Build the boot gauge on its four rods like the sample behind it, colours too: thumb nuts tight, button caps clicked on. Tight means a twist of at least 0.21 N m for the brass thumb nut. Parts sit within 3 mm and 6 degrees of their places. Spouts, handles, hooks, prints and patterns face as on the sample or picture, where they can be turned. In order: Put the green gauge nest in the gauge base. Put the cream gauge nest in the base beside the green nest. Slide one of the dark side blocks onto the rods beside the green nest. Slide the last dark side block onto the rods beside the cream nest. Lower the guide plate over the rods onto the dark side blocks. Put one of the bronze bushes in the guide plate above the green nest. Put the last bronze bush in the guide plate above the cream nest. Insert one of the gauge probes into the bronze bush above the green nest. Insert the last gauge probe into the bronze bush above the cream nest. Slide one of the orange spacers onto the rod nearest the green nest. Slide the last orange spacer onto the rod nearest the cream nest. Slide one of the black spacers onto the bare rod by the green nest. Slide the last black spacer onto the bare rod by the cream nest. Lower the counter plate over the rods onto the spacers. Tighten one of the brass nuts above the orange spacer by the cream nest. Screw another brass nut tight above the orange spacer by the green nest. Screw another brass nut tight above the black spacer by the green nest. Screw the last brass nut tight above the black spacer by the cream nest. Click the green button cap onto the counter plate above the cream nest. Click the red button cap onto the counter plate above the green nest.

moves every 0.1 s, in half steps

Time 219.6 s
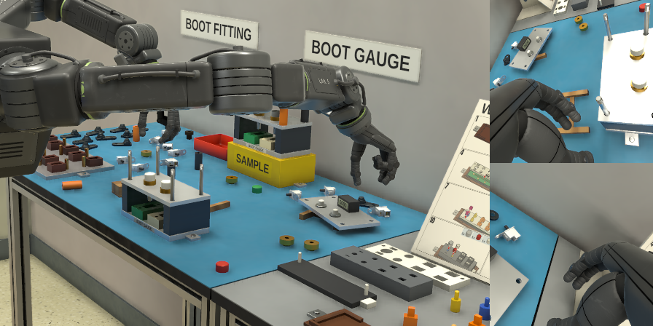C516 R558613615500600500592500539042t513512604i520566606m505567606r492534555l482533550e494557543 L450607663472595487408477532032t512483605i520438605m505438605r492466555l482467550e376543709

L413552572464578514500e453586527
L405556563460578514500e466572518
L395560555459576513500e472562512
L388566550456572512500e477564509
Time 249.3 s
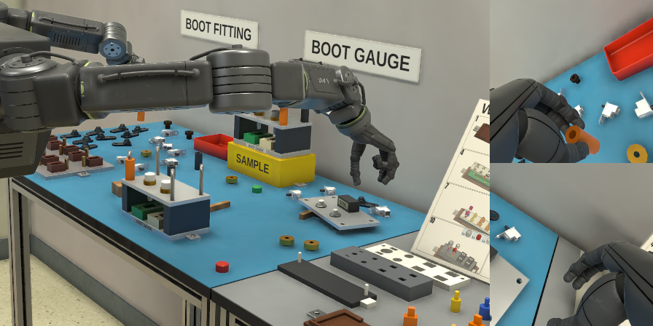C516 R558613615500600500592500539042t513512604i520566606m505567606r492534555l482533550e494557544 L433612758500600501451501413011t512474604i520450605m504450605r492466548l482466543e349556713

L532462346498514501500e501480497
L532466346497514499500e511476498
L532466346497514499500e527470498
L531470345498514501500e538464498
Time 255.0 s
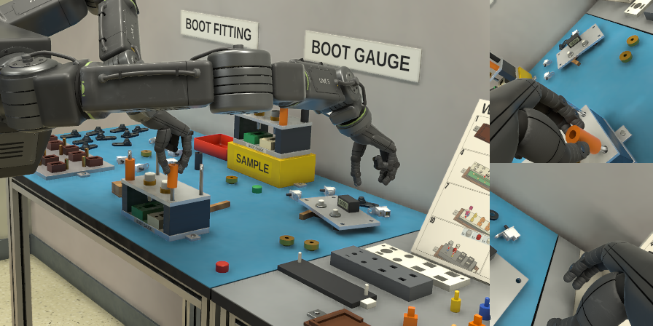C516 R558613615500600500592500539042t513512604i520566606m505567606r492534555l482533550e494556544 L466609608501600500419501442011t513474604i520450605m505450605r492464547l481465542e425531659

L497532502
L498524501t501488496i499507497m500506497
L498516501t500496499i500502499m500502499
L498512501t499500500i500499500m500499500
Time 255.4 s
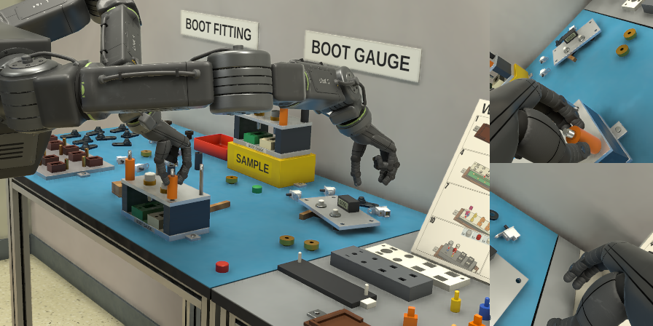C516 R558613615500600500592500539042t513512604i520566606m505567606r492534555l482533550e494557544 L466614609501600500419501442011t513475604i520450605m505451605r492464547l481465542e427535659

Lt500501500i500498500m500498500
Lt500501500i500498500m500498500
Lt500502500i500497500m500497500
Lt500505500i500493500m500493500r500501501l500500501
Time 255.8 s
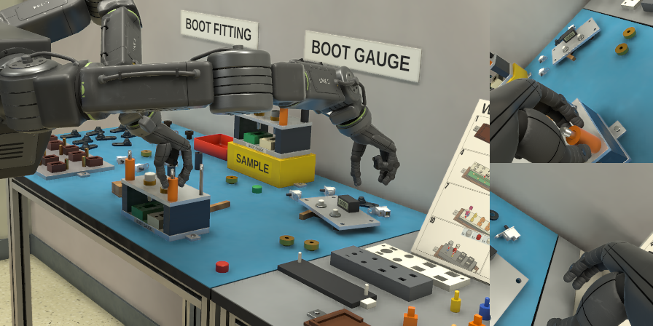C516 R558613615500600500592500539042t513512604i520566606m505567606r492534555l482533550e494557544 L466615609501600500419501442017t513477604i520447605m505448605r492464547l481465542e427536659

Lt500507500i500492500m500491500r500502503
L497496499t500504500r500501505l500501503
L496478500m500497500r500501504l501502505
L497456502
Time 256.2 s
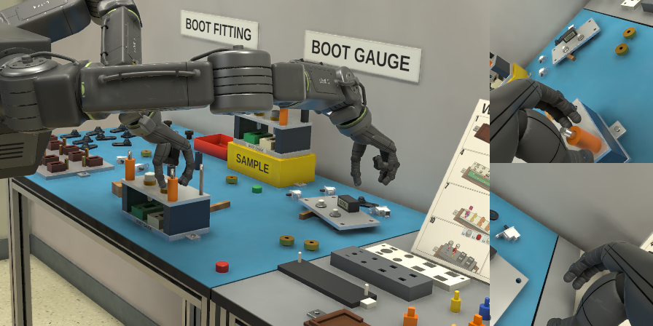C516 R558613615500600500592500539042t513512604i520566606m505567606r492534555l482533550e494557544 L466614609501600500419501442030t513482604i520440605m505439605r492466551l481466546e427535659

L496432516r500500502l500500502e472458523
L493420539t500502500i500498500m500498500r500500502l500500501e455444538
L490430578l500500501e432422550
L486452615r500500502e411412557
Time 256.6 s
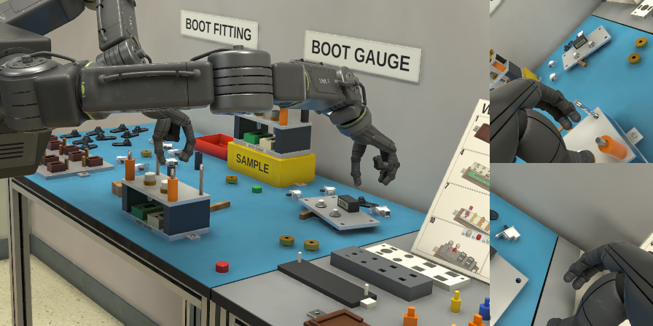C516 R558613615500600500592500539042t513512604i520566606m505567606r492534555l482533550e494557544 L465603614501600500419501442033t513483604i520438605m505438605r492466554l482467548e421527664

L484474642l500500501e405432572
L483490652e409466590
L482502655501502502500r500500501l501500501e414498602
L482512655e416516603
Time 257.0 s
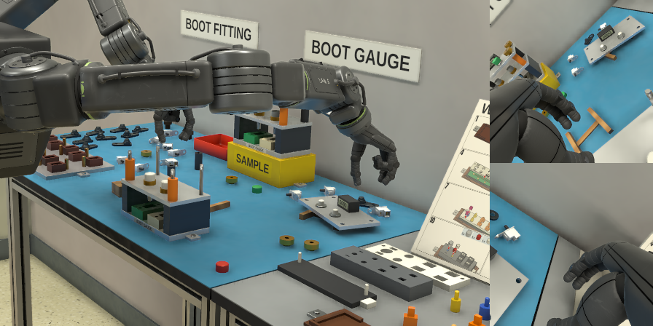C516 R558613615500600500592500539042t513512604i520566606m505567606r492534555l482533550e494556544 L463600638501600500418500442034t513484604i520438605m505437605r492466555l482467549e405518678

L481520653e416528598
L482526650
L482532650e415564596
L483540649e414590599
